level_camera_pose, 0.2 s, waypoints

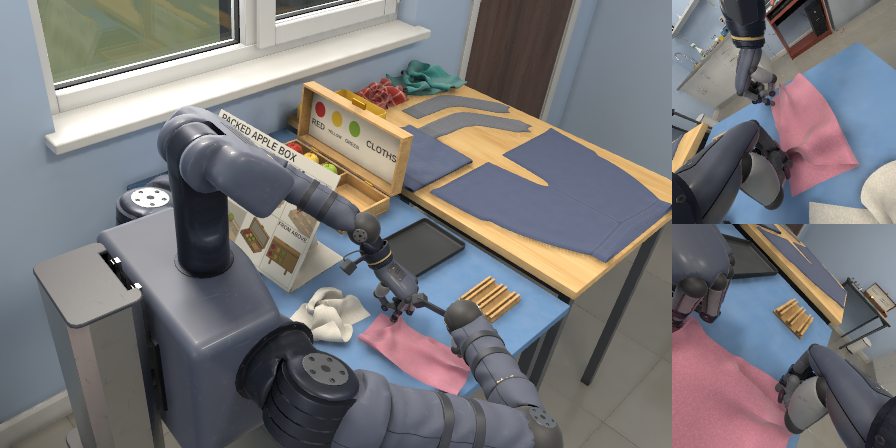R 344 1046 956, 0 100 0, 57 0 82, 0, tips 21 44 80, 17 48 124, 6 44 74, -10 41 66, -23 38 60. L 203 1040 1049, 0 100 0, -87 0 49, 0, tips 22 -44 81, 17 -47 124, 6 -43 75, -10 -40 66, -22 -39 59. Base. Camera 1061, 4 60 80, 100 -7 0
R586762489500600500557500582000t500500500i500500500m500500500r500500500l500500500 L551760512500600500413500549000t500500500i500500500m500500500r500500500l500500500 B500500500

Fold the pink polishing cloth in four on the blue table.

Ri499501500
